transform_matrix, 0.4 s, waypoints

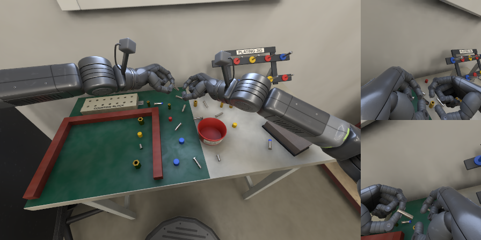R 541 55 101, 0 84 -54, 100 0 0, 9, tips 17 30 107, 18 64 108, 6 44 71, -10 41 62, -22 40 55. L 542 81 121, 8 -78 -62, -100 -6 -5, 0, tips 17 -35 106, 19 -53 108, 6 -44 64, -10 -41 58, -21 -41 52. Base. Camera 162 11 405, 64 9 -76, 12 -99 -2
right matrix: 0.004 1.000 0.002 0.541 0.537 -0.004 0.844 0.055 0.844 -0.002 -0.537 0.101; gripper: 0.009; thumb: 0.017 0.030 0.107; index: 0.018 0.064 0.108; middle: 0.006 0.044 0.071; ring: -0.010 0.041 0.062; little: -0.022 0.040 0.055
left matrix: 0.001 -0.997 0.082 0.542 -0.626 -0.064 -0.777 0.081 0.780 -0.050 -0.624 0.121; gripper: 0.000; thumb: 0.017 -0.035 0.106; index: 0.019 -0.053 0.108; middle: 0.006 -0.044 0.064; ring: -0.010 -0.041 0.058; little: -0.021 -0.041 0.052
base: 0.000 0.000 0.000

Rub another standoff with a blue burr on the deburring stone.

right matrix: -0.087 0.993 -0.077 0.550 0.738 0.116 0.664 0.072 0.669 0.001 -0.743 0.079; gripper: 0.010; thumb: 0.017 0.029 0.107; index: 0.017 0.065 0.108; middle: 0.006 0.043 0.074; ring: -0.010 0.041 0.065; little: -0.021 0.040 0.058
left matrix: 0.135 -0.974 0.182 0.543 -0.764 -0.220 -0.606 0.171 0.630 -0.057 -0.774 0.112; thumb: 0.018 -0.039 0.104; index: 0.020 -0.049 0.105; ring: -0.010 -0.042 0.057; little: -0.021 -0.042 0.051
